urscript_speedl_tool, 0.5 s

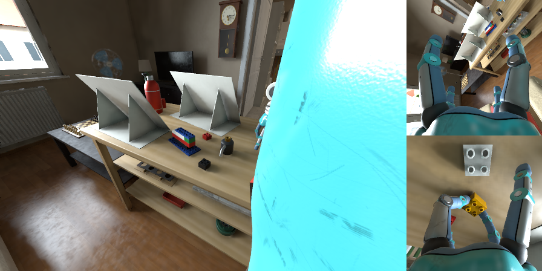R 273 320 503, 0 100 0, -70 0 71, 25, tips 0 -19 122, 85 0 118, 0 20 122, -85 0 117. L -454 -67 -184, 37 26 89, 87 26 -43, 126, tips 0 73 123, 73 0 123, 0 -73 123, -73 0 123. Base. Head -60 30. Camera 340, 0 50 86, 100 0 0

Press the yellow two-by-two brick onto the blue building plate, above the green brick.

speedl(in_tool([0.005, 0.005, -0.149, 0.00, 0.00, -0.08]), a=5) # right
rq_move(234) # right
set_thumb([0.000, 0.000, 0.000]) # right
set_index([-0.011, 0.000, 0.005]) # right
set_middle([0.000, 0.000, 0.000]) # right
set_ring([0.008, 0.000, 0.005]) # right
speedl(in_tool([0.000, 0.000, 0.000, 0.00, 0.00, 0.00]), a=5) # left
rq_move(0) # left
set_thumb([0.000, 0.000, 0.000]) # left
set_index([0.000, 0.000, 0.000]) # left
set_middle([0.000, 0.000, 0.000]) # left
set_ring([0.000, 0.000, 0.000]) # left
set_base([0.000, 0.000, 0.000])
set_head([0.00, 0.00])
